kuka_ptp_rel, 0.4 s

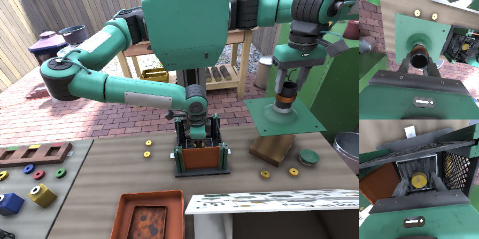R joints 88 18 -107 107 -98 74 2, 475 4 876, 0 1 -100, -100 2 0, 65. L joints 96 62 -83 124 100 -98 64, 461 275 1084, 0 0 -100, 0 -100 0, 44. Torso joints 652. Base. Camera 912 -6 1392, -75 -8 -65, 0 99 -12

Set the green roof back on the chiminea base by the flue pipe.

R: PTP_REL {A1 1.50, A2 0.34, A3 1.09, A4 0.85, A5 1.68, A6 1.10, A7 -0.01}
L: PTP_REL {A1 -0.09, A2 0.06, A3 -0.04, A4 0.10, A5 -0.11, A6 0.09, A7 0.02}
L: GRIP(33.6)
SET_torso({t1 3.8})
